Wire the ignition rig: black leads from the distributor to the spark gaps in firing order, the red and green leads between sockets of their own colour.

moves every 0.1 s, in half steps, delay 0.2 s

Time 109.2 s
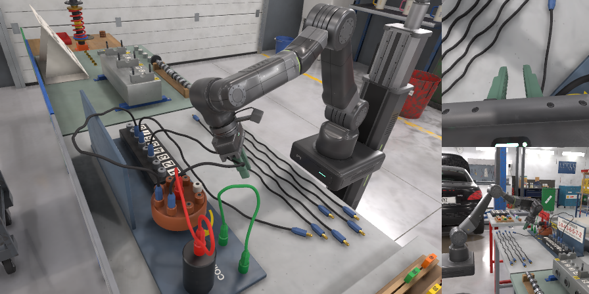C535 R527627395550586489479500402023e572544448

R559526440488522471500
R539522463492514483500
R521512483496508492500
hold
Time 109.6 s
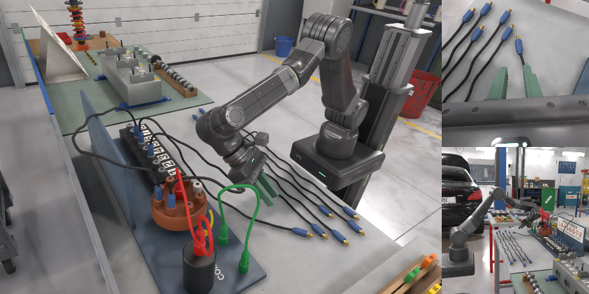C535 R541632378567568469458501409023e570548444

R503500499498500499500
R502500501
R502500501
R508504496500496500500
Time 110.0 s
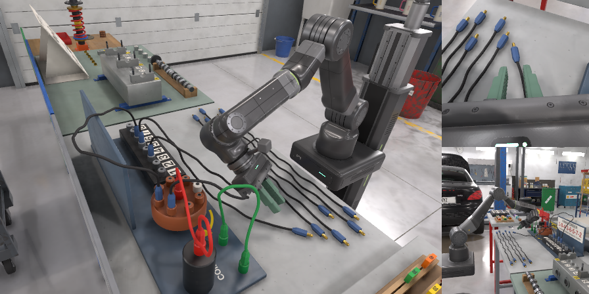C535 R544634375568565466455500411023e570548443

R515510488500494500500
R527522482498490499500
R536530478498488499500
R545536479498488499500
